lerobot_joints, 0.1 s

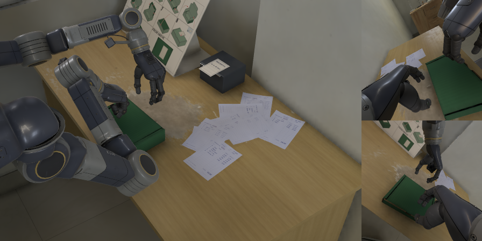R joints 6 47 -63 109 12 -116 69, 425 -4 114, -5 1 -100, 99 -14 -5, 26, tips 15 26 124, 24 68 126, 6 68 125, -10 40 66, -21 39 60. L joints 5 72 -53 36 87 -88 -64, 577 9 92, -18 0 -98, 2 100 0, 54, tips 15 -13 124, 24 -81 125, 6 -82 125, -10 -40 66, -22 -39 60. Torso joints 495. Base. Camera -221 -884 1060, 54 51 -67, 68 -73 0
{"right_j1.pos": 5.9, "right_j2.pos": 47.5, "right_j3.pos": -62.8, "right_j4.pos": 108.8, "right_j5.pos": 12.5, "right_j6.pos": -115.5, "right_j7.pos": 69.2, "right_grip.pos": 27, "right_thumb_x.pos": 15.3, "right_thumb_y.pos": 26.2, "right_thumb_z.pos": 124.2, "right_index_x.pos": 23.6, "right_index_y.pos": 67.6, "right_index_z.pos": 125.6, "right_middle_x.pos": 6.2, "right_middle_y.pos": 67.6, "right_middle_z.pos": 125.3, "right_ring_x.pos": -9.7, "right_ring_y.pos": 40.4, "right_ring_z.pos": 66.2, "right_little_x.pos": -21.1, "right_little_y.pos": 39.4, "right_little_z.pos": 59.5, "left_j1.pos": 5.2, "left_j2.pos": 71.6, "left_j3.pos": -53.1, "left_j4.pos": 35.9, "left_j5.pos": 87.2, "left_j6.pos": -87.9, "left_j7.pos": -63.9, "left_grip.pos": 56, "left_thumb_x.pos": 15.4, "left_thumb_y.pos": -12.6, "left_thumb_z.pos": 124.3, "left_index_x.pos": 24.2, "left_index_y.pos": -81.0, "left_index_z.pos": 125.4, "left_middle_x.pos": 6.1, "left_middle_y.pos": -81.5, "left_middle_z.pos": 125.4, "left_ring_x.pos": -9.9, "left_ring_y.pos": -40.1, "left_ring_z.pos": 65.8, "left_little_x.pos": -21.5, "left_little_y.pos": -39.0, "left_little_z.pos": 59.7, "t1.pos": 494.9, "forward.pos": 0.0, "left.pos": 0.0, "turn_left.pos": 0.0}

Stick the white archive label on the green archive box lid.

{"right_j1.pos": 5.9, "right_j2.pos": 47.5, "right_j3.pos": -62.7, "right_j4.pos": 108.6, "right_j5.pos": 12.5, "right_j6.pos": -115.3, "right_j7.pos": 69.1, "right_grip.pos": 28, "right_thumb_x.pos": 15.4, "right_thumb_y.pos": 25.6, "right_thumb_z.pos": 124.5, "right_index_x.pos": 23.6, "right_index_y.pos": 67.7, "right_index_z.pos": 125.6, "right_middle_x.pos": 6.2, "right_middle_y.pos": 67.9, "right_middle_z.pos": 125.3, "right_ring_x.pos": -9.7, "right_ring_y.pos": 40.5, "right_ring_z.pos": 65.8, "right_little_x.pos": -20.8, "right_little_y.pos": 39.4, "right_little_z.pos": 59.6, "left_j1.pos": 5.0, "left_j2.pos": 71.7, "left_j3.pos": -53.1, "left_j4.pos": 35.4, "left_j5.pos": 87.2, "left_j6.pos": -87.9, "left_j7.pos": -64.2, "left_grip.pos": 56, "left_thumb_x.pos": 15.2, "left_thumb_y.pos": -12.5, "left_thumb_z.pos": 124.3, "left_index_x.pos": 24.2, "left_index_y.pos": -80.8, "left_index_z.pos": 125.4, "left_middle_x.pos": 6.0, "left_middle_y.pos": -81.8, "left_middle_z.pos": 125.3, "left_ring_x.pos": -9.9, "left_ring_y.pos": -40.0, "left_ring_z.pos": 65.8, "left_little_x.pos": -21.4, "left_little_y.pos": -39.5, "left_little_z.pos": 59.0, "t1.pos": 494.9, "forward.pos": 2.3, "left.pos": 0.0, "turn_left.pos": 0.0}
